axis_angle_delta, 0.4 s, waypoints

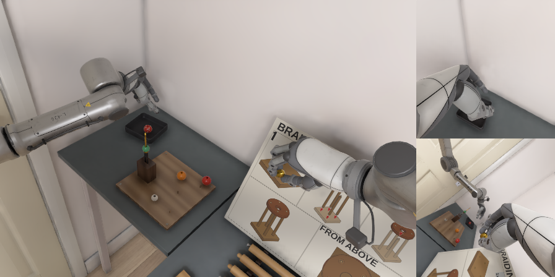R 601 -293 271, 41 34 -85, 21 87 45, 8, tips 17 39 134, 26 64 135, 7 63 135, -11 47 60. L 840 109 146, 29 -50 -82, -87 -49 0, 21, tips 14 -25 134, 17 -77 135, 7 -47 80, -11 -43 71. Base. Camera 128 -263 737, 72 20 -67, 35 -93 10

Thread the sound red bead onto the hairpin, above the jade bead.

right position: 0.0 0.0 0.0; gripper: 0.0; thumb: 0.0 0.8 -0.2; index: -0.1 -0.5 -0.2; middle: 0.0 -0.2 -0.1; ring: 0.0 0.0 0.0
left position: -3.5 -8.1 3.3; rotation: -0.37 -0.12 -0.92 7.0; gripper: 2.1; thumb: 0.0 0.0 0.0; index: 0.0 0.0 0.0; middle: 0.0 0.0 0.1; ring: 0.0 0.0 0.0
base: 0.0 0.0 0.0
